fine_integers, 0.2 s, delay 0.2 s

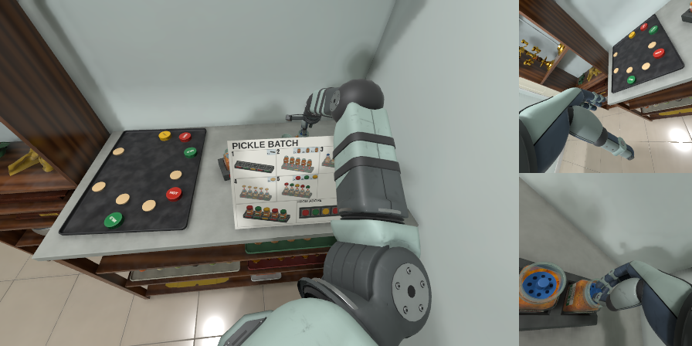R 538 -635 112, 0 0 -100, 65 -76 0, 5, tips 13 30 105, 20 49 106, 5 47 105, -8 35 50. L 379 228 321, 0 0 -100, -100 0 0, 81, tips 13 10 103, 18 -89 104, 3 -89 105, -11 -90 102. Base. Head -39 49. Camera 115 -50 640, 51 -41 -75, -63 -78 0
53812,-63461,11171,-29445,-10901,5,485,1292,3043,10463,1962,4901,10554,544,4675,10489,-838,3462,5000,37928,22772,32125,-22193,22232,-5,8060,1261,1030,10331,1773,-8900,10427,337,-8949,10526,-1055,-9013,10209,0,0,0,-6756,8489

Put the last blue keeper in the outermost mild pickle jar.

53809,-63531,11360,-29439,-10894,11,690,1239,2983,10464,1973,5017,10551,544,4775,10489,-839,3463,4991,37925,22759,32126,-22199,22238,1,8060,1262,1029,10332,1773,-8900,10427,337,-8949,10526,-1055,-9013,10209,-5,-2,-1,-6744,8487
